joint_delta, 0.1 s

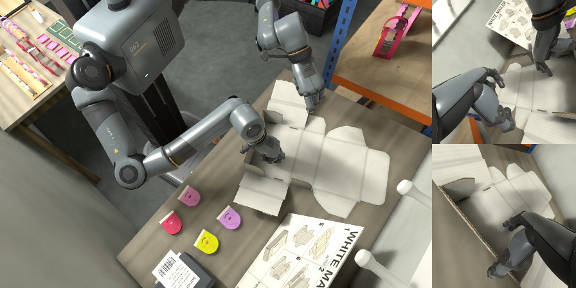R joints 44 36 -47 106 49 -90 33, 539 -64 39, -31 -17 -94, 83 44 -35, 96, tips 18 -10 122, 29 104 124, 6 106 125, -13 40 67. L joints 45 56 -41 118 50 -67 22, 604 113 156, 17 6 -98, -78 62 -10, 30, tips 18 -15 108, 27 -78 109, 6 -44 75, -13 -40 67. Torso joints 552. Base. Camera 741 -409 869, -37 32 -87, 82 55 -15

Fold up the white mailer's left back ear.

R501493492480516488497488t500502500i500502499m500494502r500500500 L507487495410522548432499t500500500i500500500m500500500r500500500 B500500500
